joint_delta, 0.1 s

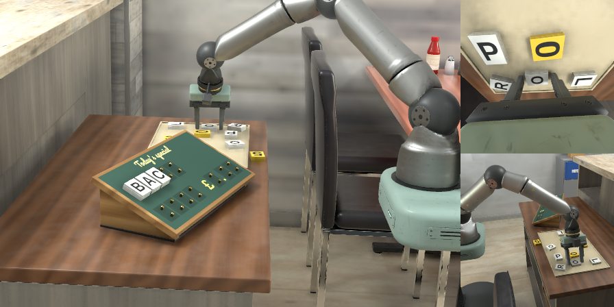R joints 46 48 28 81 -49 53 -92, 575 -375 23, 2 -35 -94, 100 6 0, 56. Torso joints 371. Camera 459 1719 590, 2 -95 -30, -100 -4 3

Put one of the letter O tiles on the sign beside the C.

R500499500500501501499479
